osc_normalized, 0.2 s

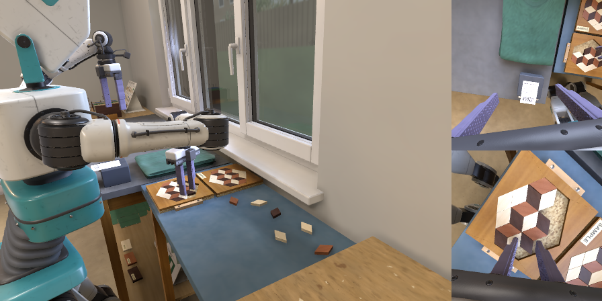R 450 -34 31, 0 0 -100, 98 22 0, 40. L 400 347 316, 0 0 -100, 0 -100 0, 128. Base. Camera -97 -848 505, 64 69 -33, 72 -69 -6

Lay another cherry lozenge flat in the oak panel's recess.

[0.005, -0.007, 0.028, 0.000, 0.000, -0.007, 0.38, 0.000, 0.000, 0.000, 0.000, 0.000, 0.000, -1.00, 0.000, 0.000, 0.000]
